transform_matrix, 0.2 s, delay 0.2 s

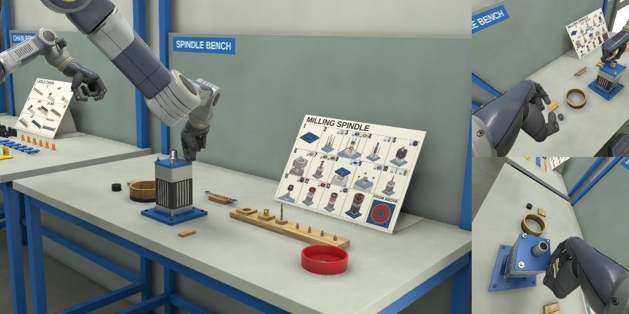R 544 -31 1010, -1 -1 -100, 45 89 -1, 0, tips 18 36 105, 18 57 108, 7 44 63, -10 42 56, -22 42 51. L 462 352 1153, -8 -33 -94, -97 25 -1, 8, tips 18 -30 106, 18 -64 108, 6 -43 74, -10 -40 66, -21 -39 59. Base. Camera -478 -1222 1382, 70 68 -22, 70 -71 1
right matrix: -0.892 0.452 -0.007 0.544 0.452 0.892 -0.010 -0.031 0.002 -0.012 -1.000 1.010; gripper: 0.000; thumb: 0.018 0.036 0.105; index: 0.018 0.057 0.108; middle: 0.007 0.044 0.063; ring: -0.010 0.042 0.056; little: -0.022 0.042 0.051
left matrix: -0.242 -0.967 -0.079 0.462 -0.910 0.254 -0.329 0.352 0.338 -0.007 -0.941 1.153; gripper: 0.008; thumb: 0.018 -0.030 0.106; index: 0.018 -0.064 0.108; middle: 0.006 -0.043 0.074; ring: -0.010 -0.040 0.066; little: -0.021 -0.039 0.059
base: 0.000 0.000 0.000

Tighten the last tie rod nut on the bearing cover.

right matrix: -0.377 0.926 -0.004 0.543 0.926 0.377 -0.001 -0.031 0.001 -0.004 -1.000 1.010; thumb: 0.019 0.045 0.101; index: 0.021 0.046 0.102; middle: 0.007 0.045 0.063; ring: -0.010 0.043 0.056; little: -0.021 0.041 0.051
left matrix: -0.241 -0.967 -0.079 0.462 -0.910 0.254 -0.328 0.352 0.338 -0.007 -0.941 1.152; gripper: 0.009; thumb: 0.018 -0.031 0.107; index: 0.017 -0.064 0.108; middle: 0.006 -0.044 0.074; ring: -0.010 -0.040 0.065
